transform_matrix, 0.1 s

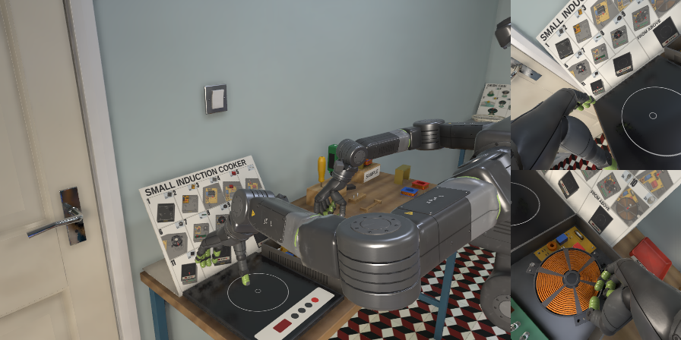R 462 45 98, -38 5 -92, 87 35 -34, 3, tips 18 33 107, 18 60 108, 7 43 74, -10 40 66, -22 39 59. L 453 471 134, 0 0 -100, -100 -1 0, 96, tips 15 12 123, 21 -106 124, 4 -106 125, -13 -107 122, -28 -104 102. Base. Camera -135 940 627, 69 -65 -32, -69 -72 -2
right matrix: -0.308 0.872 -0.380 0.462 0.934 0.353 0.053 0.045 0.180 -0.339 -0.923 0.098; gripper: 0.003; thumb: 0.018 0.033 0.107; index: 0.018 0.060 0.108; middle: 0.007 0.043 0.074; ring: -0.010 0.040 0.066; little: -0.022 0.039 0.059
left matrix: 0.008 -1.000 0.004 0.453 -1.000 -0.008 -0.001 0.471 0.001 -0.004 -1.000 0.134; gripper: 0.096; thumb: 0.015 0.012 0.123; index: 0.021 -0.106 0.124; middle: 0.004 -0.106 0.125; ring: -0.013 -0.107 0.122; little: -0.028 -0.104 0.102
base: 0.000 0.000 0.000

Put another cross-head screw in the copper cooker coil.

right matrix: -0.149 0.918 -0.368 0.480 0.974 0.201 0.106 -0.005 0.171 -0.342 -0.924 0.096; thumb: 0.018 0.034 0.107; index: 0.018 0.061 0.108; middle: 0.007 0.043 0.075; little: -0.021 0.039 0.059
left matrix: 0.008 -1.000 0.006 0.453 -1.000 -0.008 -0.001 0.471 0.001 -0.006 -1.000 0.134
